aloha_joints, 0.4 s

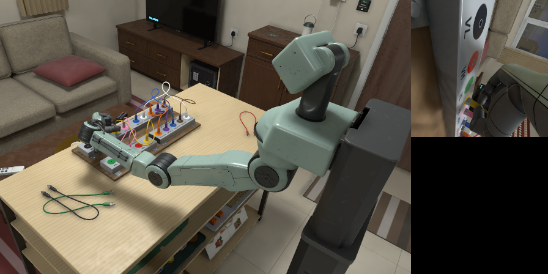R joints -6 55 44 -63 -68 -10, 872 -137 75, -10 -92 -38, 99 -6 -10, 0, tips 23 42 129, 24 67 131, 8 53 79, -14 51 70. Torso joints 465. Base. Camera -118 680 931, 43 -69 -58, -81 -58 9
[-0.107, 0.955, 0.772, -1.096, -1.187, -0.181, 0.00, 0.023, 0.042, 0.129, 0.024, 0.067, 0.131, 0.008, 0.053, 0.079, -0.014, 0.051, 0.070, 0.465, 0.000, 0.000, 0.000]

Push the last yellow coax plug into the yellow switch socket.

[-0.107, 0.876, 0.889, -1.168, -1.131, -0.088, 0.00, 0.022, 0.044, 0.128, 0.025, 0.062, 0.129, 0.008, 0.053, 0.082, -0.014, 0.049, 0.073, 0.466, 0.000, 0.000, 0.000]
